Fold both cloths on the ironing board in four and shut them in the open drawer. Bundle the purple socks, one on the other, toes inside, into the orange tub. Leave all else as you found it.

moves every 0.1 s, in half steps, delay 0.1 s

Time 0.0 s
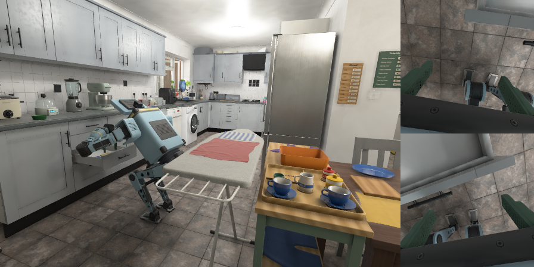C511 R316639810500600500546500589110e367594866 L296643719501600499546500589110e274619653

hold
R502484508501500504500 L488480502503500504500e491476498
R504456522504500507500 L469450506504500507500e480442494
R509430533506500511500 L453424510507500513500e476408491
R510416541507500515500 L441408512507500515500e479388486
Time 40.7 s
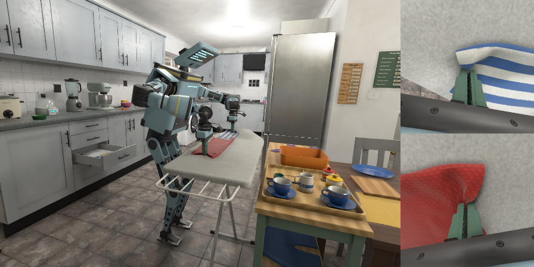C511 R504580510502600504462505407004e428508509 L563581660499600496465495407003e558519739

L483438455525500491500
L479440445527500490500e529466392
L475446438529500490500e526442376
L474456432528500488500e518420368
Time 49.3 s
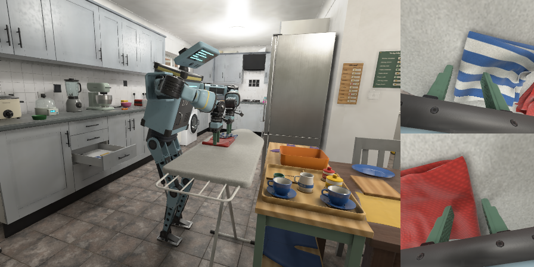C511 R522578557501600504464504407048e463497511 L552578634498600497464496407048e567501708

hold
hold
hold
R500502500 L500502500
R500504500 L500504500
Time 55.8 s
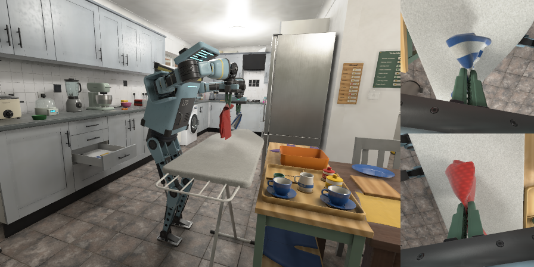C511 R540523573500600501593501464005e482477523 L570544652500600500407500536004e564488729

hold
hold
B498500498
B495501492
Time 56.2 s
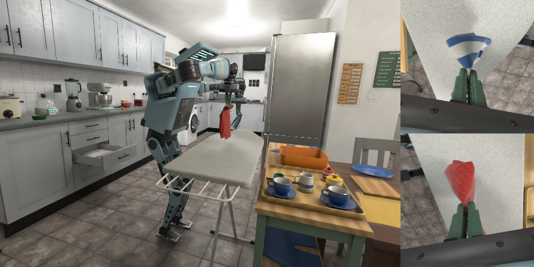C511 R540523573500600501593501464005e482477523 L570544652500600500407500536004e564488729

B490501484
R496498501 B484500476
B479500469
B474501462
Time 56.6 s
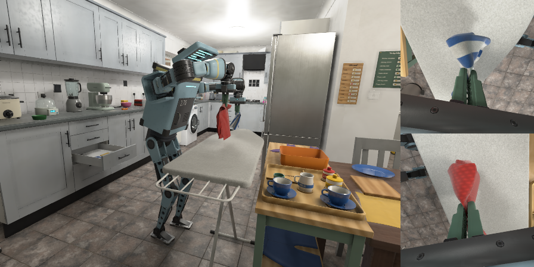C511 R533523571499600501592501460005e473477523 L567545649499600500409499540004e563488725

B470501456
B466501450
B462502444
B459503438
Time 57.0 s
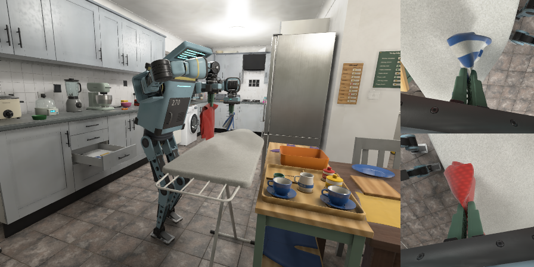C511 R509523566500600501586501448005e443477527 L553544639499600500415500552004e560488715

B456503433
B453503429
B450503426
B448504422
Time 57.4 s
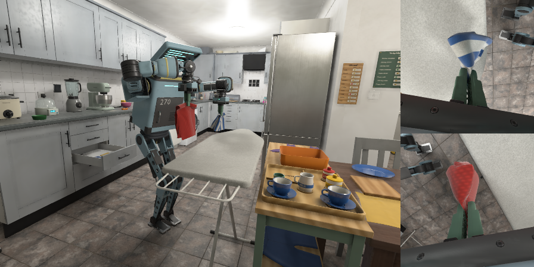C511 R473523565500600501574501432005e401477540 L531544627499600500427499568004e554488701

B447504420
B446504418
B445504418
B444504417
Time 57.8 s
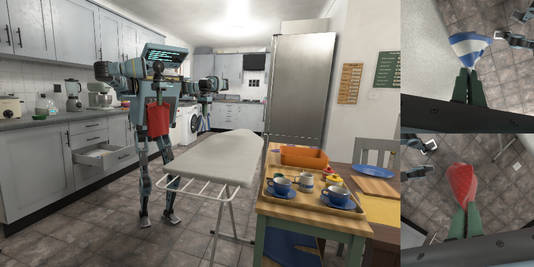C511 R431523574500600501555501417004e355477567 L502544620500600500446500584004e541488686

B445504417
B446504418
B447504421
B448504423
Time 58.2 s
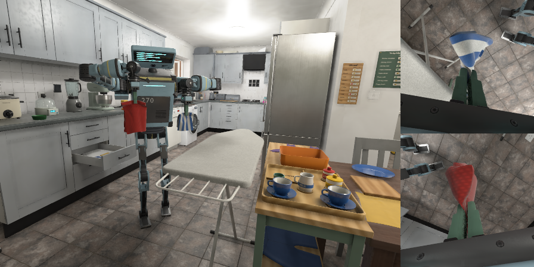C511 R390523593500600501532501405004e315477605 L470544620500600500468500595004e525488674

B450504426
B453503430
B456503434
B460502439
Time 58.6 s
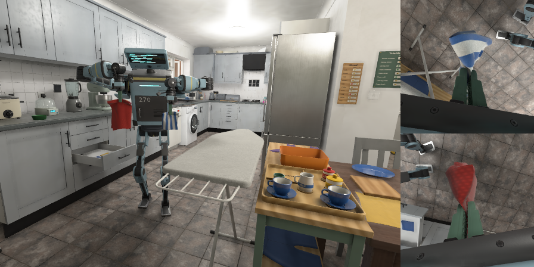C511 R359523620501600501510500401004e288477648 L443544628500600500491500600004e509488667

B463502445
B467501450
B471501456
B475501463
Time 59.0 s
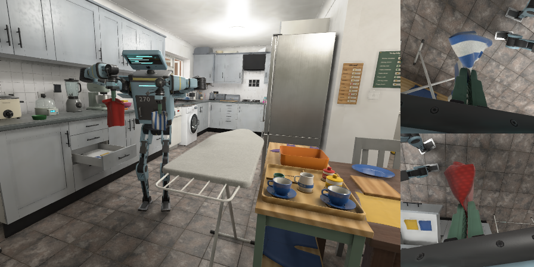C511 R339523643501600500493501400004e275477684 L424544637500600500508500600004e496488665

B480501471
B485500478
B490500485
R499502496500502500500 B495500492
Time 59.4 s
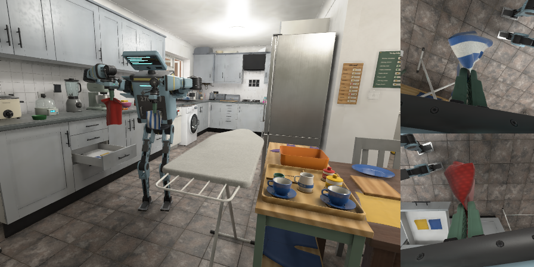C511 R331523658501600500483500401004e270477704 L415544643500600500517500598004e488488664

B499500496
B501500494
B501500488
B501500482
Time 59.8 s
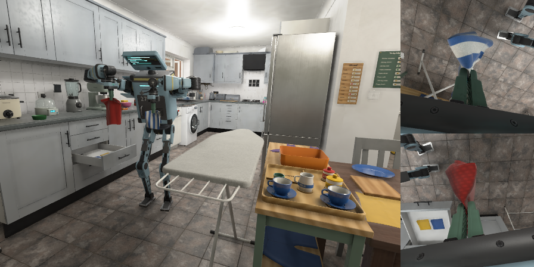C511 R329523660501600500481500402004e269477708 L412544644500600500520500598004e487488663

B501500476
B502500469
R500500500 B502499463
B502499458
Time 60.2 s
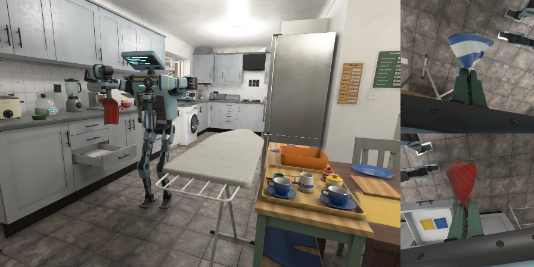C511 R322523664501600500474500404004e266477716 L404544642500600500526500596004e479488656

B503500454
B503500448
B503500443
B504499439
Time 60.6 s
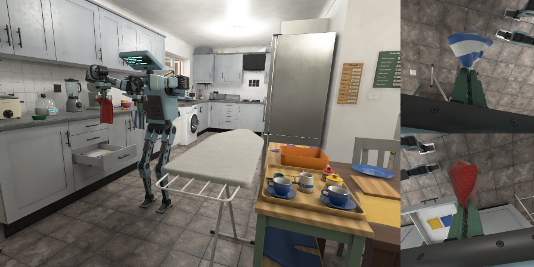C511 R308523674501600500460500408004e260477734 L387544640500600500540500592004e463488644

B504499435
B504499431
B504500428
B505500425
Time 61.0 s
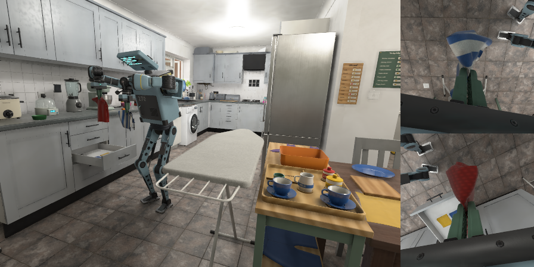C511 R292523691501600500443500418004e257477759 L362544642500600501557500582004e438488631

B505499422
B505499420
B505499418
B505499417
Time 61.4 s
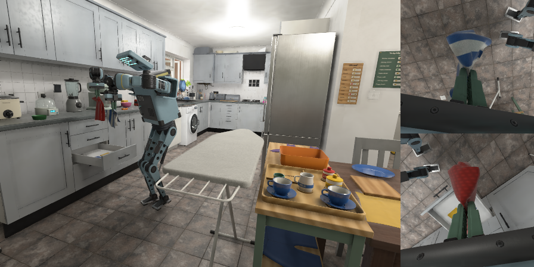C511 R278523714501600500425500434004e260477789 L335544651500600501575500566004e406488622

B505499416
B505500416
B505500416
B505499416
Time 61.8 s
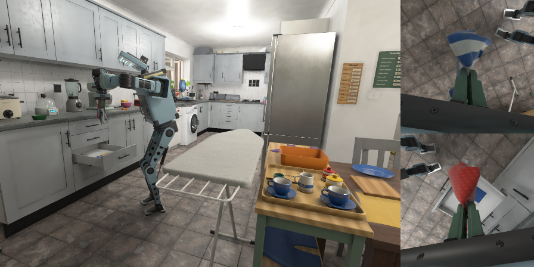C511 R269523743501600500411500455004e270477819 L308544667500600501589500545004e369488621

B505499417
B505499418
B505499420
B505499423
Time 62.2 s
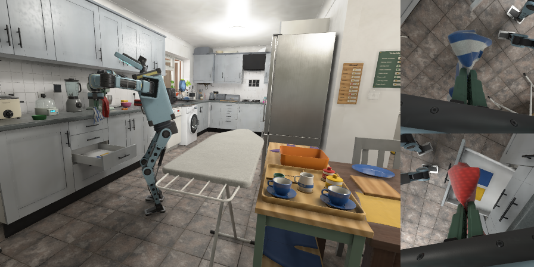C511 R268523773500600499402500479004e289477846 L286544689500600500598500521004e334488629

B504499426
B504500428
B504500431
B504499436
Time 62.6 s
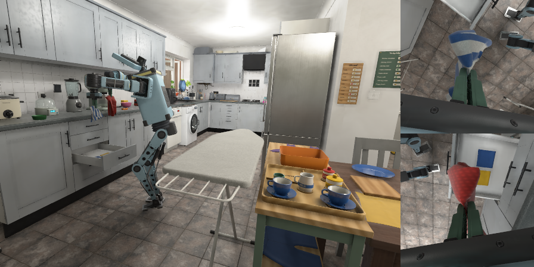C511 R275523802500600499400500504004e316477870 L271544717500600500600500495004e298488649

B504499441
B503500445
B503500449
B503500454
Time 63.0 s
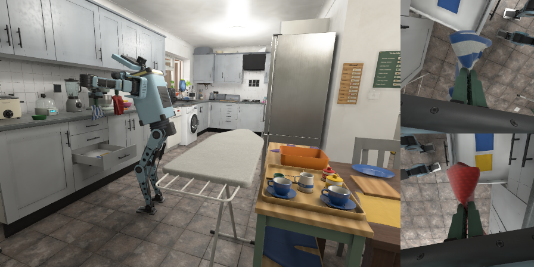C511 R282523819500600499402500520004e331477878 L265544736501600500598500480004e284488661

B502500459
B502499465
B502499471
B502500477
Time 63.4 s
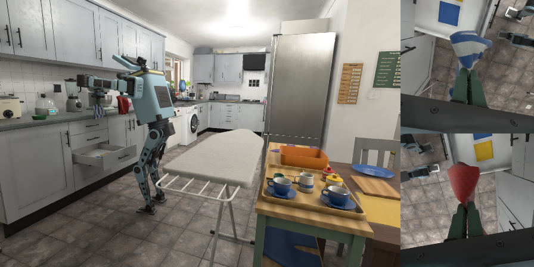C511 R290523831500600499405500533004e346477884 L262544751501600500594500467004e272488675

B501500483
B500500489
hold
hold
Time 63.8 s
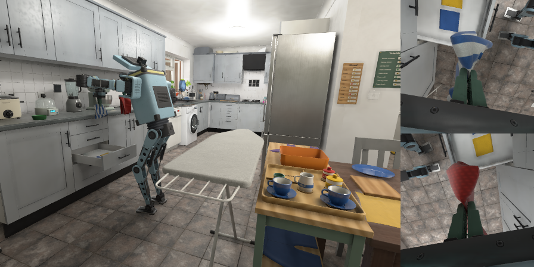C511 R294523837500600499407500538004e353477886 L262544758500600500592500462004e267488681

hold
hold
hold
hold
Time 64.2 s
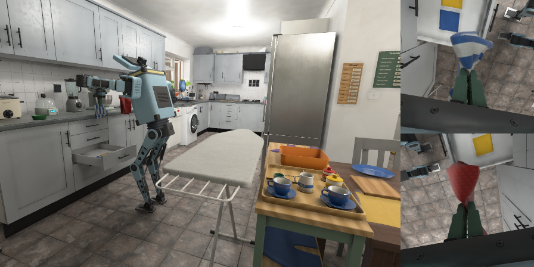C511 R294523836500600499407500538004e353477886 L262544758500600500593500462004e267488681

hold
hold
hold
hold
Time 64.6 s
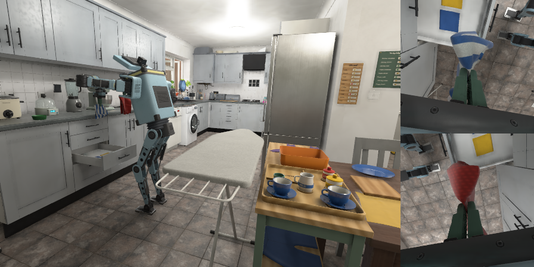C511 R294523837500600499407500538004e353477886 L262544758500600500593500462004e267488681

R500504500 L500504500
R500516500500500498500e491534506 L500516500500500498500e494534501
R498530500e482564510 L500530500e486562503
R498542500e478578513 L500542500e482578502
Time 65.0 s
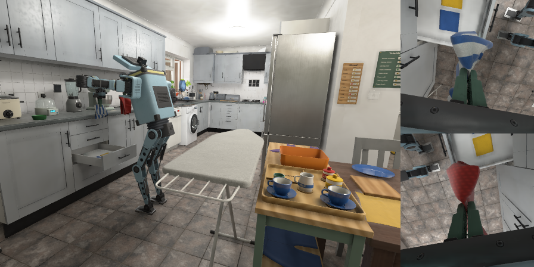C511 R294524836500600499407501538004e352480886 L262546758501600500592499462004e267491681

R500540500e480580512 L500542500500500500500e482580502
R502546500500500500500e480584510 L500546500e484584503
R500554500e481586508 L502552500500500500500e487586505
R500550500e485578505 L500550500e489576504
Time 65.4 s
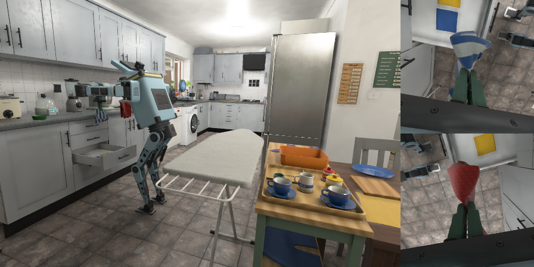C511 R294535837501600499407502538004e347498889 L262556758502600500592498462004e263509682

R500542500e487566505 L500542500e491566504
R500538500e489558504 L500538500e493560504
R500534500e490554502 L500536500e493554504
R500536500e490554502 L500536500e493554504
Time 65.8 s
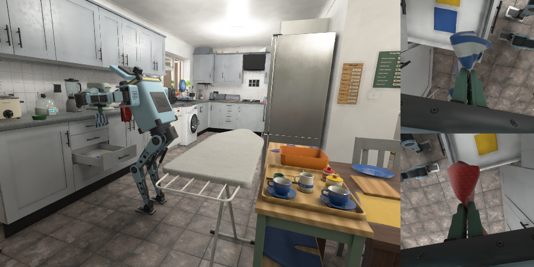C511 R294545837501600499407502537004e344514890 L262566758502600500593498462004e261524682

R500540500e490556502 L500538500e493556506
R500540500e490558502 L500540500e495558505
R502536500e492552502 L500538500e495554505
R502540500e492554502 L500540500e496554503
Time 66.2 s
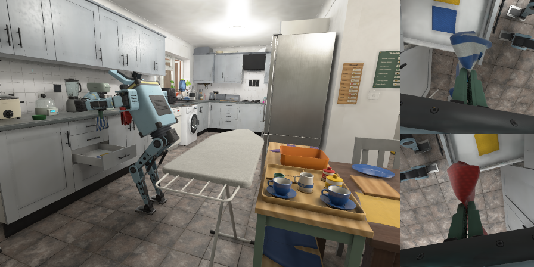C511 R294554837501600499407502537004e342526890 L262575758502600500592498462004e259537683

R500538500e492552500 L500538500e496550503
R498534500e492546500 L500534500e496546503
R500536500e492546502 L500536500500500502500e496548503
R500540500500502502500e492552502 L500540500e497554505
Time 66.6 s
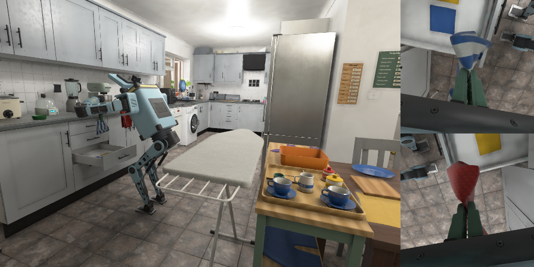C511 R294562837501600499407502537004e340537890 L262583758502600500592498462004e259548684

R500540500e492554500 L500540500e497556505
R500538500e492550500 L500538500e497554505
R500534500e492542502 L500536500e495552507
R500528500e492536502 L498528502e493548507
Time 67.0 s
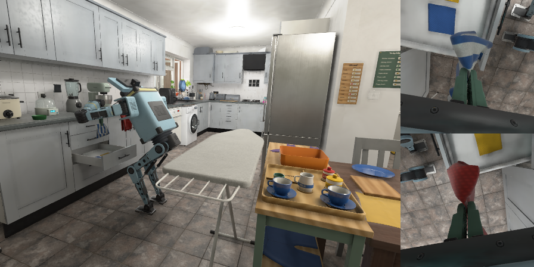C511 R294571837501600499407501538004e339548890 L262592758501600500592499462004e258560685

R502516500e494522501 L500516500e495536507
L500504500e499520504
hold
hold
